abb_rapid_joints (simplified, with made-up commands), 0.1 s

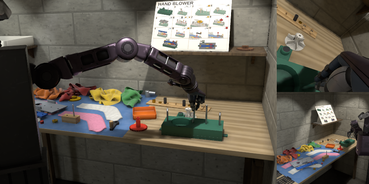R joints -10 108 -99 52 65 38 106, 84 -778 123, 0 0 -100, 49 -87 0, 0, tips 12 33 104, 19 42 106, 5 48 105, -8 35 51, -18 34 46. Torso joints 638. Base. Camera -992 -181 579, 91 -28 -29, -31 -95 -4
MoveAbsJ [-9.7,108.0,-99.3,52.2,64.9,37.9,106.2], v10, fine, tool0;
g_MoveTo 0.0;
Set_thumb [12.1,32.9,104.3];
Set_index [19.5,42.2,105.5];
Set_middle [5.5,47.6,105.1];
Set_ring [-8.5,34.7,50.9];
Set_little [-18.3,33.8,46.2];
Set_torso [637.5];
Set_base [0.0,0.0,0.0];

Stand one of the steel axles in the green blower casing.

MoveAbsJ [-9.5,107.5,-99.1,52.0,65.0,37.5,105.8], v20, fine, tool0;
Set_thumb [12.8,37.9,102.7];
Set_index [19.6,44.2,105.5];
Set_middle [5.2,45.2,104.2];
Set_ring [-8.5,34.8,50.8];
Set_little [-18.1,33.8,46.1];
Set_base [0.1,0.1,0.0];
